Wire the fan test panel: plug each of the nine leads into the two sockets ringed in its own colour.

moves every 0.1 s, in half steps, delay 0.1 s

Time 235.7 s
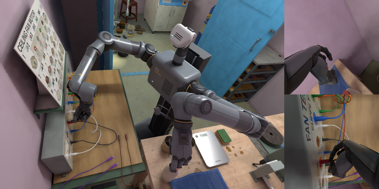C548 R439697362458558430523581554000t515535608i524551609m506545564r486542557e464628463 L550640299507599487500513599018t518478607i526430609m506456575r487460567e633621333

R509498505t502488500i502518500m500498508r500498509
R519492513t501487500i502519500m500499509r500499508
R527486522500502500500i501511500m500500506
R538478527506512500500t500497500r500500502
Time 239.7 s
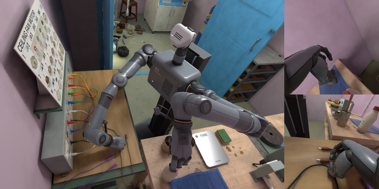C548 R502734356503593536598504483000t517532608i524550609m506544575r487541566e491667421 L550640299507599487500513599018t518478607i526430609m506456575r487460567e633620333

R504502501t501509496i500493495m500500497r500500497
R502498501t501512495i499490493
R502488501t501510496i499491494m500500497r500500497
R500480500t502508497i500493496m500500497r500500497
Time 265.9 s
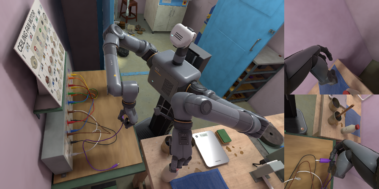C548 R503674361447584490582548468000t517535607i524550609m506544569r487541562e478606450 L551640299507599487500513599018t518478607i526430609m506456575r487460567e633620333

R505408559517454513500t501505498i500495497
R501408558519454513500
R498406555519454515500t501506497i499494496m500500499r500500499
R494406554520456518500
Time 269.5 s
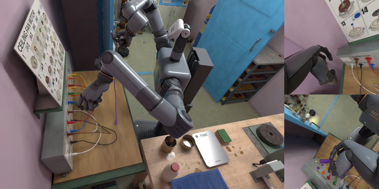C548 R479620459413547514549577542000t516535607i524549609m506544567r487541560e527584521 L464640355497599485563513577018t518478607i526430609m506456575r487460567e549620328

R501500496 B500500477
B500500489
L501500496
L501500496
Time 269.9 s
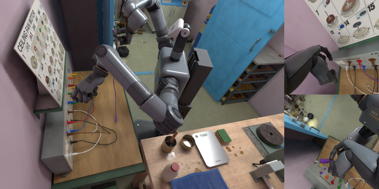C548 R479620463414547518550577540000t516535607i524549609m506544567r487541560e530584523 L460640360496599485566513574018t518478607i526430609m506456575r487460567e544620329

hold
hold
hold
hold
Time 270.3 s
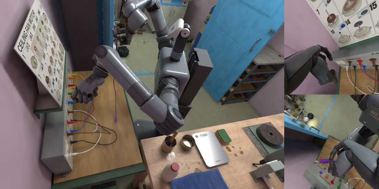C548 R479620463414547518550577540000t516535607i524549609m506544567r487541560e530584523 L460640359496599485566513574018t518478607i526430609m506456575r487460567e544620329

R500490500508494492500e507492489
R499482498519486482500e512486476
R493488496530478475500e512482464
R486506492535474470500e503488457
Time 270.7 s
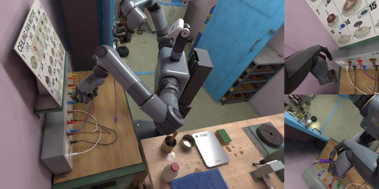C548 R479618462418555516554564554000t516535607i524549609m506544567r487541560e532582518 L460640359496599485566513574018t518478607i526430609m506456575r487460567e544620329

R473538491534470472500e495494457
R465570493532470473500e486502461
R462588496527472478500e474510472
R463596498519476484500m500500499e465520482
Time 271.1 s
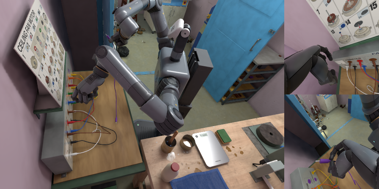C548 R472632461427567514550538578000t516535607i524549609m506544567r487541559e529582510 L460640359496599485566513574018t518478607i526430609m506456575r487460567e544620329

R467598501511478489500e461526492
R467598506509480490500m500500501e462528496
R465598507505482491500r500500501e463528498
R464598509502482492500
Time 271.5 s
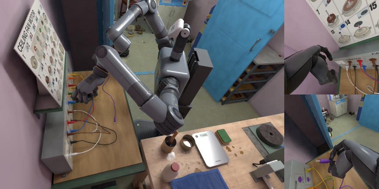C548 R465654461431572509540528587000t516535607i524549609m506544567r487541560e520588508 L460640359496599485566513574018t518478607i526430609m506456575r487460567e544620329

R464598511500482494500m500500501
R466596512498482493500m500500502r500500501
R463596515493484494500
R460596516491484495500r500500501
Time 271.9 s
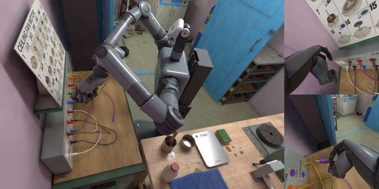C548 R457675463434575499530528591000t516535607i524549609m506544569r487541561e512596510 L460640359496599485566513574018t518478607i526430609m506456575r487460567e544620329

R459594516491482495500
R457594515488482493500
R452592516486482492500
R448590517481482493500
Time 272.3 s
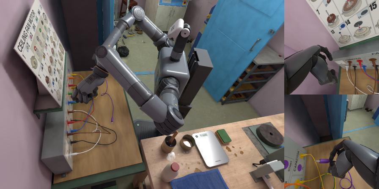C548 R447696466439578484519535592000t516535607i524549609m506544569r487541561e505607515 L460640359496599485566513574018t518478607i526430609m506456575r487460567e544620329

R442586516477480492500
R435582512473480491500
R426576507470478488500
R421566502468478487500
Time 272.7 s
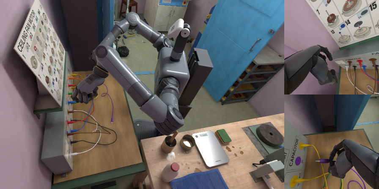C548 R434714467449577461509550586000t516535607i524549609m506544569r487541561e500621524 L460640359496599485566513574018t518478607i526430609m506456575r487460567e544620329

R428548497470482490500
R441530495475486493500
R466510495486492496500t502506498
Ri500494496m500500499
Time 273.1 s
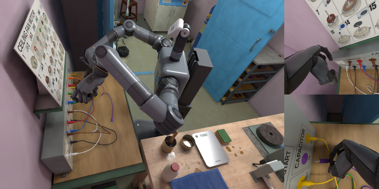C548 R422722466459572443505564577000t516535607i524549609m506544569r487541561e497634528 L460641359496599485566513574018t518478607i526430609m506456575r487460567e544620329

R500496500t502507498m500500498r500500499
Rm500500497r500501497
Rt501505498m500500497
Rm500500497r500501497
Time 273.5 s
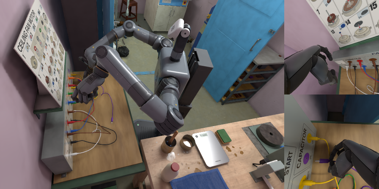C548 R422722465459571443504564577000t516535608i524549609m506544566r487542559e498634528 L460640359496599485566513574018t518478607i526430609m506456575r487460567e544620329

R490506499499500498500
R472518495502502494500m500501498
R465522493502504492500
R467514491502504492500t502506497r500500499
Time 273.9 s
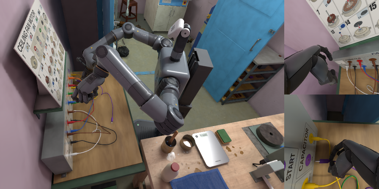C548 R418725465461573444508563577000t516535608i524549609m506545564r486543557e495639524 L460640359496599485566513574018t518478607i526430609m506456575r487460567e544620329

R475502493t502507497i500493495
R485498496501502498500
R492498498t502505498i500495497m500499501r500500501
hold
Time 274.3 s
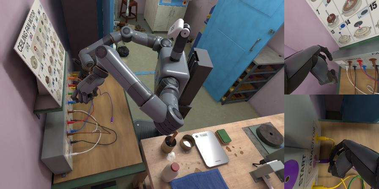C548 R414725464462575445511562577000t516535608i524549609m506545564r486543557e494642520 L460640359496599485566513574018t518478607i526430609m506456575r487460567e544620329

R498494499m500499502
R498486501t501505498r500499501
R498478501
R495474503i500494496
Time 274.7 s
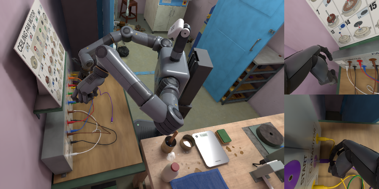C548 R414723464462575445511562578000t515535608i524550609m506544566r487542558e494641520 L460640359496599485566513574018t518478607i526430609m506456575r487460567e544620329

R493478502t503506498
Rt503507497i499493495
Ri499492495
Rt503509496i499492494
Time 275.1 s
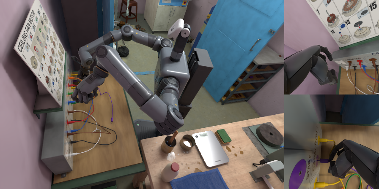C548 R413721464462575445510562577000t515535608i524550610m506544566r487542558e495639520 L460640359496599485566513574018t518478607i526430609m506456575r487460567e544620329

Ri499491494
Rt503510495i499490493
Rm500501499r500501499
Rt503507497i499493495m500501498
Rt503508497i499492495
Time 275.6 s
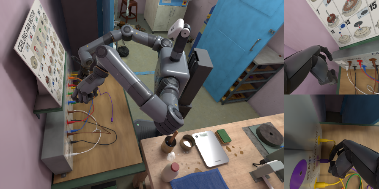C548 R413721464462575445510562577000t515535608i524550610m506545564r486543557e495639520 L460640359496599485566513574018t518478607i526430609m506456575r487460567e544620329

Rt503507497i499493495r500500499
R496500499t503506498i500494496
R488500497
R479498494t503507497i499493495
R472498495
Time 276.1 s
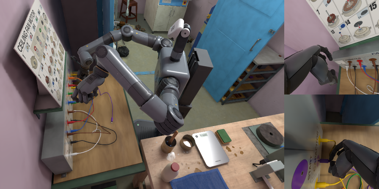C548 R412721464462575445511562578000t515535608i524550610m506545564r486542557e494641519 L460640359496599485566513574018t518478607i526430609m506456575r487460567e544620329

R470498494t504509496i499491494
R475498493t504509496i499490494
R472496495t504510495i499489493
Rt504511495
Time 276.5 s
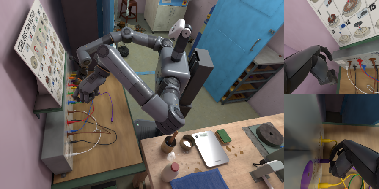C548 R411721464463575445511562578000t514536608i524550609m506545564r486542557e494642517 L461640360496599485566514574018t518478607i526430609m506456575r487460567e544620329

R477496494 L491506495
R488498497
R498498499
R499500498
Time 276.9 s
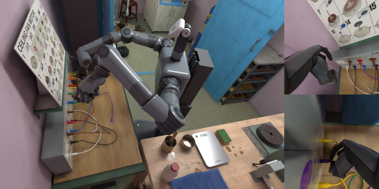C548 R411721463462575445511562577000t514536608i524551609m506545564r486542557e494641518 L461640359496599485566514574018t518478607i526430609m506456575r487460567e544621329

R499500498 L496500501
hold
R497500497
R498500499t504510495i499489493
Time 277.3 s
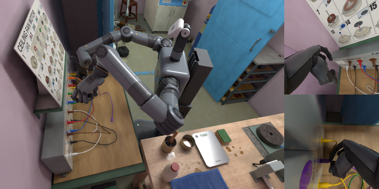C548 R411721464462575445511562578000t514536608i524551609m506545564r486542557e494641518 L460640359496599485566513574018t518478607i526430609m506456575r487460567e544620329

Rt504503497i500498496m500499503r500499503
R502500501t503493500i501512499m500500506r500498506
R506500502t503487501i502519500m500498508r500498507 L499500502
R509496506t502487501i502520501m500499508r500499507
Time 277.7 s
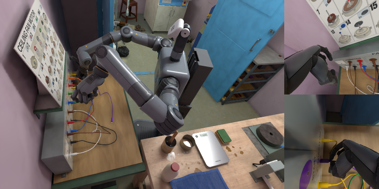C548 R411720463462574445510562577001t517533607i525556608m506544568r487541561e494640519 L460640359496599485566513574018t518478607i526430609m506456575r487460567e544620329

R517490513t500492501i501515500m500500505
R526482519504496501500t500497500i501509500
R536474520514488502500
R546464514526480505500t500500499i500500501
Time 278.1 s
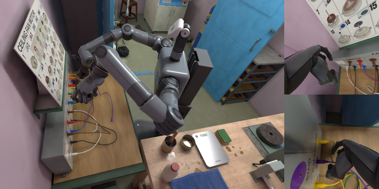C548 R415718467463575446508561579020t517522608i527575609m506544575r487540566e496635524 L460640359496599485566513574018t518478607i526430609m506456575r487460567e544620329

R565450503535472507500i500496500e520422503 L503500497
R583440493539466510500i500495500e527410499
R592436481536466512500
R592440473534466511500
